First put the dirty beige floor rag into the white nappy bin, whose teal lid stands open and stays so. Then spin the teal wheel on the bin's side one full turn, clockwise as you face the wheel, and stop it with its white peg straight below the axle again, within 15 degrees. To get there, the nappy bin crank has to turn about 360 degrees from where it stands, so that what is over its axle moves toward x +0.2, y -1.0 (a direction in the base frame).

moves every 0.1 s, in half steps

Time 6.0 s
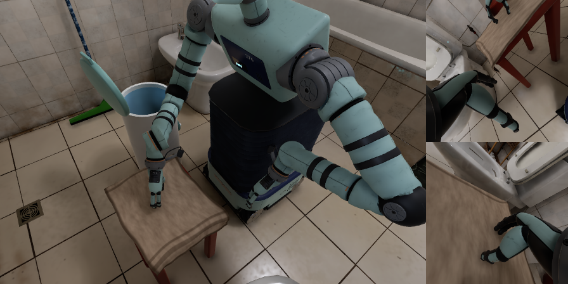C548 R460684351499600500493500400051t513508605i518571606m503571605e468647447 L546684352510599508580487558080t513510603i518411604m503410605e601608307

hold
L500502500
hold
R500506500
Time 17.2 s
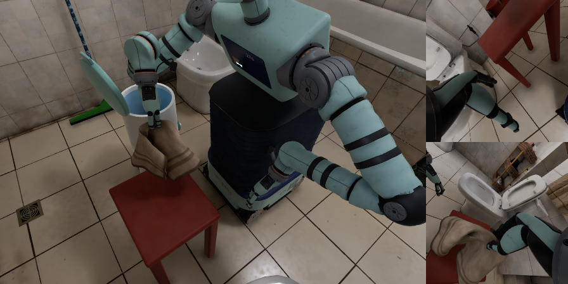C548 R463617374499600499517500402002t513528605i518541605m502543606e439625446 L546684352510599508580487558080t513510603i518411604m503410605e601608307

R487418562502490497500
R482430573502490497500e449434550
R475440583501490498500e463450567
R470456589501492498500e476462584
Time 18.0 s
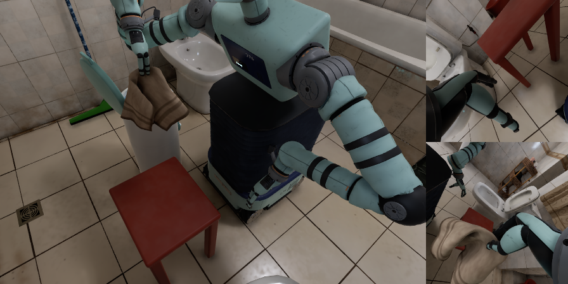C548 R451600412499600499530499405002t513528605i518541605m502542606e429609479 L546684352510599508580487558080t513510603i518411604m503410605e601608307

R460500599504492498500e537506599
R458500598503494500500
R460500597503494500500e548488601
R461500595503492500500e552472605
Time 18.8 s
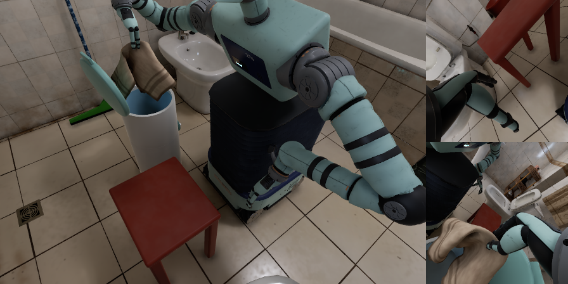C548 R436600453500600499538499408002t513528605i518542605m502542606e451604519 L546684352510599508580487558080t513510603i518411604m503410605e601608307

R476500554503496500500e543442556
R481498540503496500500e538440547
R487498528e528450533
R492500514e518472520
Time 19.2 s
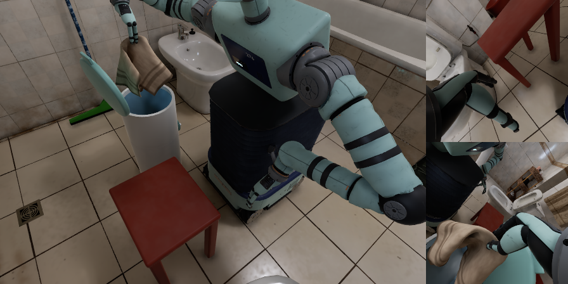C548 R432600461500600500540500408002t513528605i518541605m502542606e459593529 L546684352510599508580487558080t513510603i518411604m503410605e601608307

hold
hold
hold
hold
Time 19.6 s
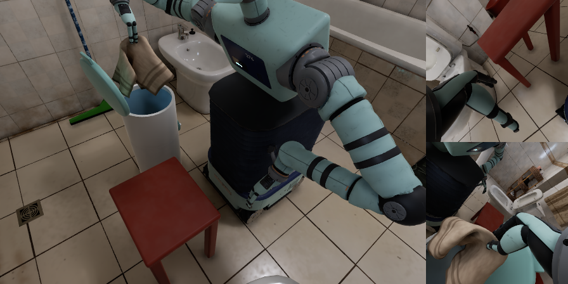C548 R432600461500600500540500408002t513528605i518541605m502542606e460591529 L546684352510599508580487558080t513510603i518411604m503410605e601608307

R498500499
hold
hold
hold
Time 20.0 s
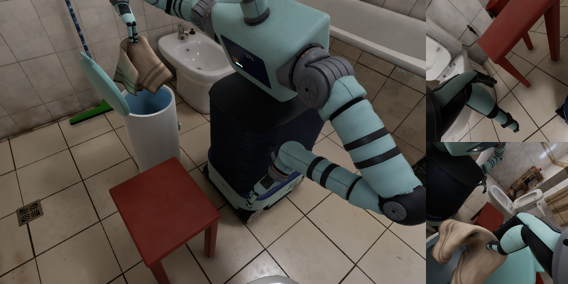C548 R432600461500600500540500408002t513528605i518541605m502542606e460591529 L546684352510599508580487558080t513510603i518411604m503410605e601608307

R500524500500490500500
R499550502500480500500
R499568502500474500500
R499578502500472500500
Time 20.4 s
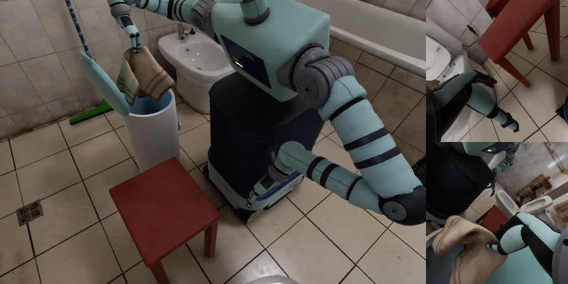C548 R432612462500600500554500416002t513528605i518541605m502542606e460596529 L546684352510599508580487558080t513510603i518411604m503410605e601608307

R497584500500470500500t505541476
R497586500500468500500e502546484
R499584502500468500500e501548481
R499584502502468501500e502546480
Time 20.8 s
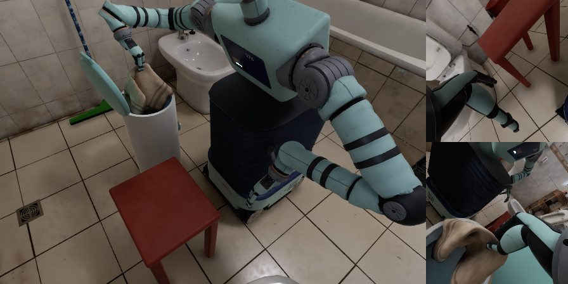C548 R432631462501600500573499431002t514527605i518542605m502542605e461606525 L546684352510599508580487558080t513510603i518411604m503410605e601608307

R499586502502468501500e504544478
R499584502500468500500e501534481
R499578502500470500500e498524486
R499570502500474503500
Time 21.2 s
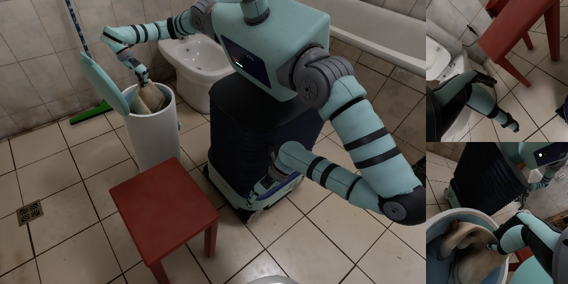C548 R431649463501600500587499450002t514527605i518542605m502541605e461614521 L546684352510599508580487558080t513510603i518411604m503410605e601608307

R499558502500478503500
R499544502500484500500
R498522499500490500500e498504496
R498506499
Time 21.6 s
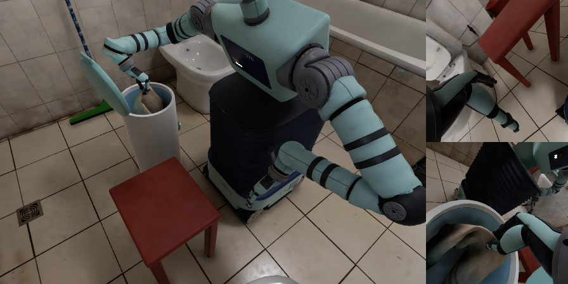C548 R431657463500600500592500460001t515527605i518542605m503541605e461618518 L546684352510599508580487558080t513510603i518411604m503410605e601608307

hold
hold
hold
hold
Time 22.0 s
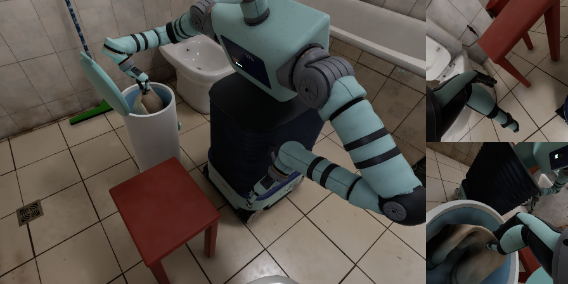C548 R431657463500600500591500460001t515527605i518542605m503541605e460617518 L546684352510599508580487558080t513510603i518411604m503410605e601608307

R501498498
hold
hold
hold
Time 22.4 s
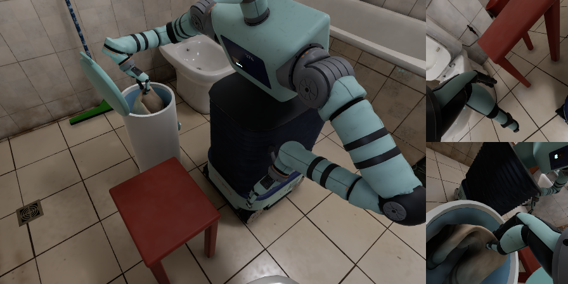C548 R431657463500600500591500460001t515527605i518542605m503541605e461617519 L546684352510599508580487558080t513510603i518411604m503410605e601608307

hold
hold
hold
hold
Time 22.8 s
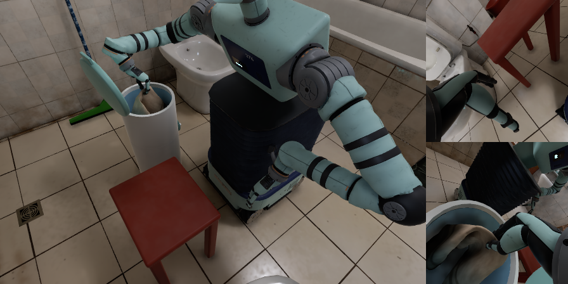C548 R431657463500600500591500459001t515527605i518542605m503541605e461617519 L546684352510599508580487558080t513510603i518411604m503410605e601608307

hold
R500502500t504540477i496473483m502487492
R500504500t502529487i498484492m501497497
R498504499t499503498i500508500m500513500
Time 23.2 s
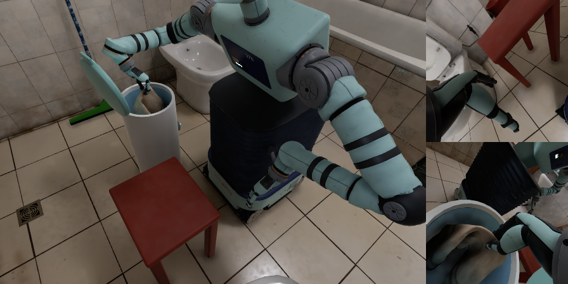C548 R432658463500600500591500459002t515527605i518542606m503542605e461618519 L546684352510599508580487558080t513510603i518411604m503410605e601608307

Rt498483500i500527501m500524501
R498502499t498478500i500528499m501527500
R502500501502500501500t498478500i499526498
R516492512508496503500t499490499i500510498
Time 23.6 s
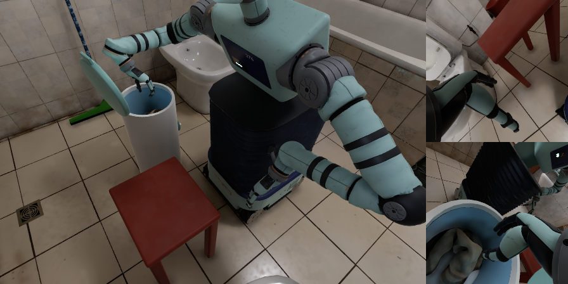C548 R432658464500600501592501460049t512508605i518571605m504569605e461618518 L546684352510599508580487558080t513510603i518411604m503410605e601608307

R533484526518492506500i500502500m500503500
R545484537524490508500t500501500
R552486545527488507500
R555486547531484508500i500499500e517454535
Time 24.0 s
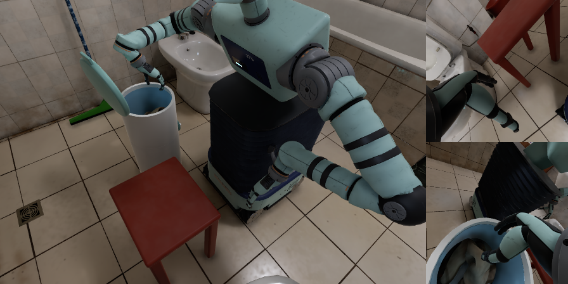C548 R442654473492598519594513469050t512508604i518571605m504571606e464609526 L546684352510599508580487558080t513510603i518411604m503410605e601608307

R556486548533484509500e516454529
R555488550533484509500e514452528
R552490550533486509500
R538498550533486509500e497448515
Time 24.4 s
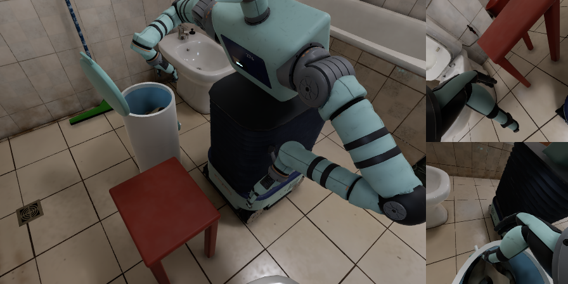C548 R454652485481589541595527485050t512508605i518570605m504571606e468600532 L546684352510599508580487558080t513510603i518411604m503410605e601608307

R522508551533484509500e488454506
R514522552531484508500e495476504
R512536551529482511500e508502503
R520554551524478515500e528524506
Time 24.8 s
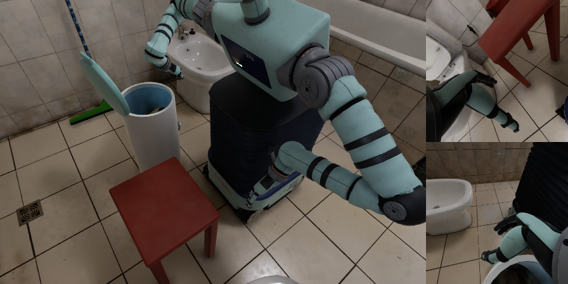C548 R457658497467576556593536506050t512508605i518570605m504571606e468595533 L546684352510599508580487558080t513510603i518411604m503410605e601608307

R528568547517476517500e553540512
R533572536507472517500e597560516
R537568527497470518500e637562513
R536558519490470517500e628532511
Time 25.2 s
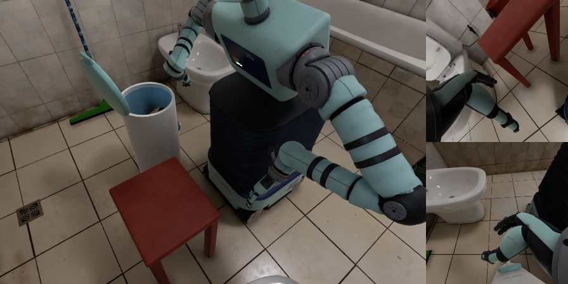C548 R464673505447568550584547525050t512508605i518570605m504571606e487606536 L546684352510599508580487558080t513510603i518411604m503410605e601608307

R530548510487468515500e596500510
R525536503485468517500e557474514
R522526501483468517500e523452519
R518518496482468514500
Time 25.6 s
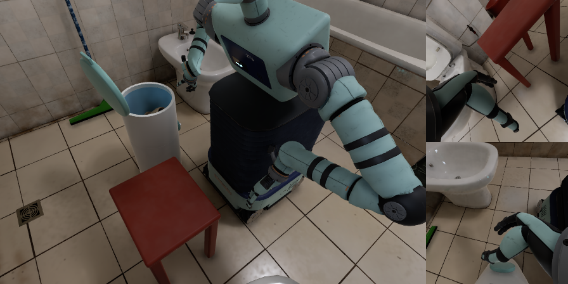C548 R468681505429565528570560538050t512508605i518570605m504571606e500602538 L546684352510599508580487558080t513510603i518411604m503410605e601608307

R515512493482468514500
R509516494484468515500
R504522495484470515500
R498536499484470515500
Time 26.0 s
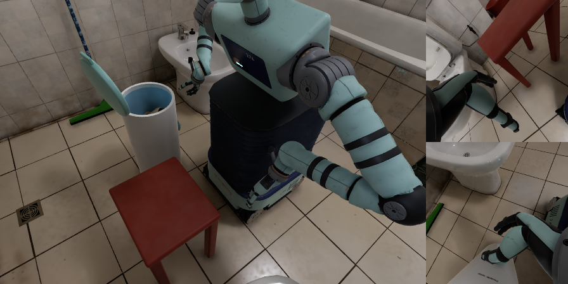C548 R470685503418557503552573544050t512508605i518570605m504571606e499595541 L546684352510599508580487558080t513510603i518411604m503410605e601608307

R496548502484470515500
R495554504485470514500
R495556504483468513500
R494558505483468513500
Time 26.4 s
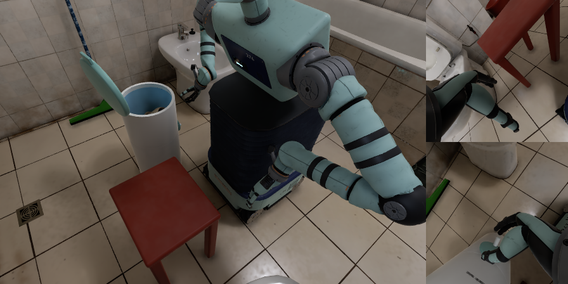C548 R468697503414546477533583545050t512508605i518570605m504571606e497597540 L546684352510599508580487558080t513510603i518411604m503410605e601608307

R494558505485470514500
R492558504484470515500
R492560504485470514500
R492562504485470514500
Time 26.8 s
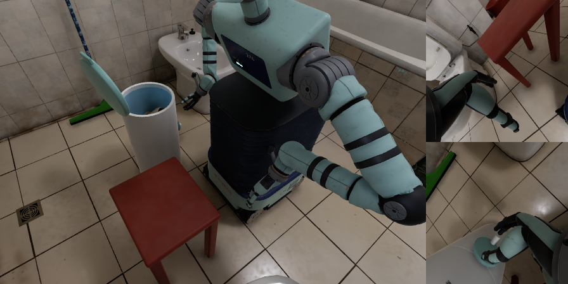C548 R467710504417532453512591540050t512508605i518570605m504571606e499606537 L546684352510599508580487558080t513510603i518411604m503410605e601608307

R492562504485470514500
R495558504488472513500
R493554503490474510500
R493544503491478509500
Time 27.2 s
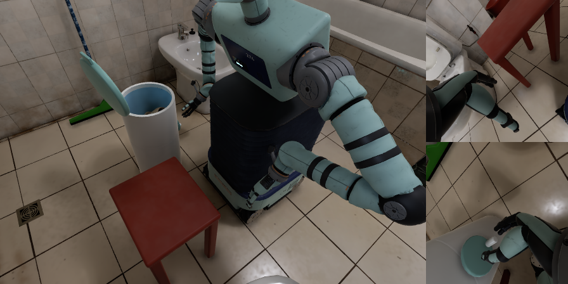C548 R466722504427518435495595531050t512508605i518570605m504571606e498619530 L546684352510599508580487558080t513510603i518411604m503410605e601608307

R494534501494484505500
R497518500496492502500
hold
R500500500
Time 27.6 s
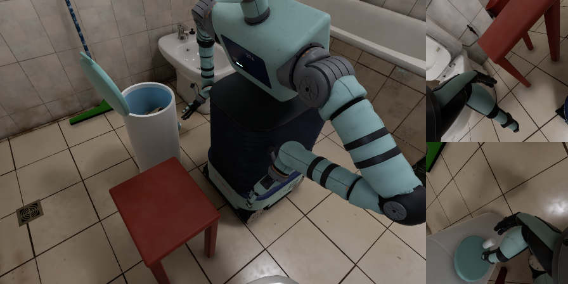C548 R465726504430514430492596528050t512508605i518570605m504571606e496625525 L546684352510599508580487558080t513510603i518411604m503410605e601608307

hold
Rt499492500m500507500
Rt497483499m500519499
Rt497479497m500521499
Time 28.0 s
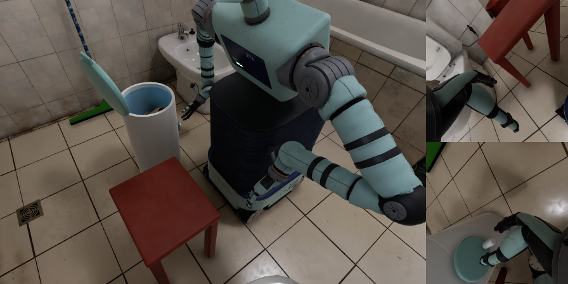C548 R465726504430515430492596528066t510498605i518570605m503582606e496625525 L546684352510599508580487558080t513510603i518411604m503410605e601608307

Rt497478494m500521497
Rt498483493m500520494
Rm500520492
Rm500519490
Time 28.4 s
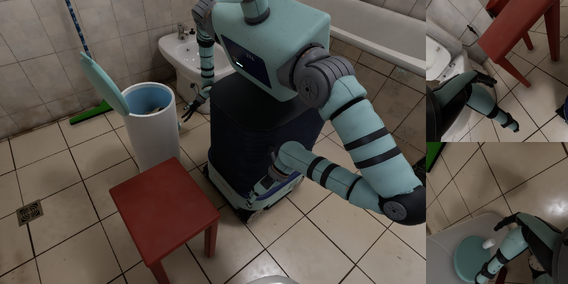C548 R465726504430515430492595529081t508478598i518570605m503607599e496625525 L546684352510599508580487558080t513510603i518411604m503410605e601608307

Rm500514492
Rm500510494
Rm500507497
Rm500505497
